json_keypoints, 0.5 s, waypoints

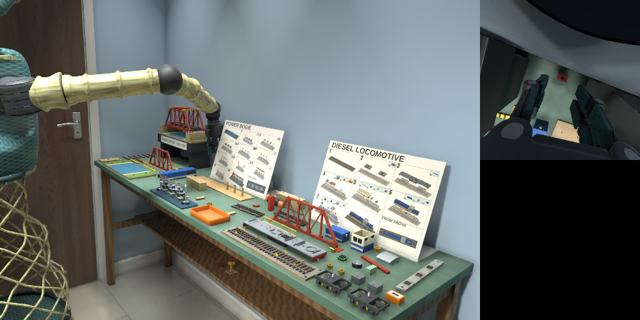R 955 -374 112, 12 -2 -99, -17 -99 0, 51. Base. Camera -559 -1681 529, 78 59 -22, 61 -79 3
{"arm": {"points": [940.5, -371.8, 231.1, 960.5, -338.7, 112.1, 948.6, -409.0, 111.9]}, "base": [0.0, 0.0, 0.000]}

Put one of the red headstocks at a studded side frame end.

{"arm": {"points": [940.2, -371.8, 217.1, 961.1, -338.9, 98.2, 948.9, -409.1, 98.0]}, "base": [0.1, 0.0, 0.000]}
